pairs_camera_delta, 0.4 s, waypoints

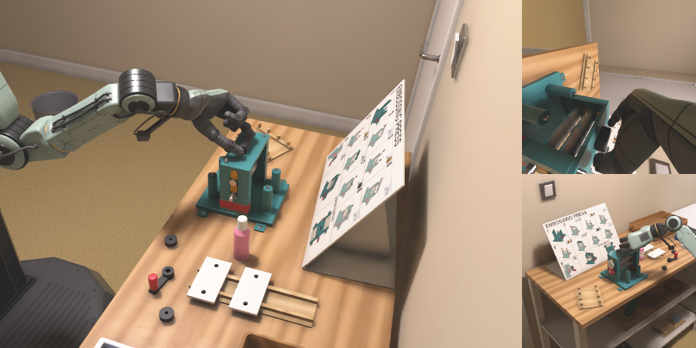R -41 -77 1086, 76 63 17, 29 -57 77, 36, tips 20 18 148, 19 94 150, 8 52 89, -13 48 79. Camera 774, 5 -79 -61

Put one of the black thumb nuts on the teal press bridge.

position x=-16 y=-32 z=-18 grip=+1 thumb thumb_x=+1 thumb_y=+0 thumb_z=+0 index index_x=+0 index_y=+0 index_z=+0 middle middle_x=+0 middle_y=+0 middle_z=+0 ring ring_x=+0 ring_y=+0 ring_z=+0
